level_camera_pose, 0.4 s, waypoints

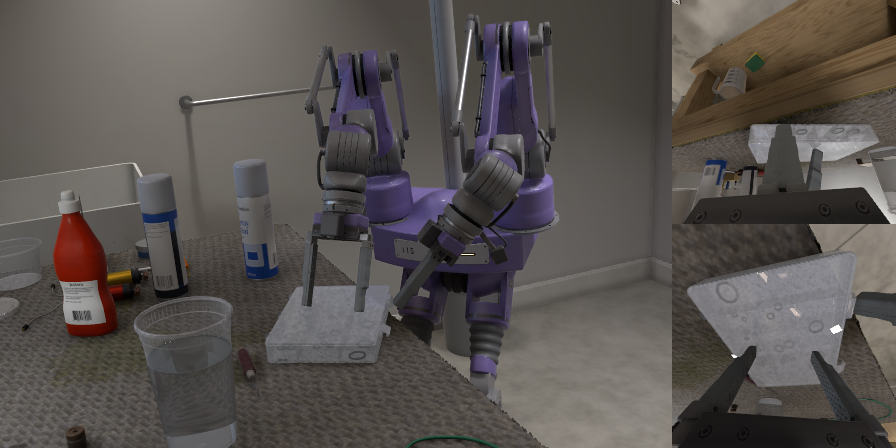R -42 441 1082, -18 91 -38, 90 0 -43, 80. L 67 461 1116, -64 77 0, 1 1 -100, 0. Camera 488, -2 28 96, 100 8 0
R489610520482591462590500457080 L517615529436577500501501400000

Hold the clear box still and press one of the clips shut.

R490613520483591463590499457080 L516616529436577500501501400000
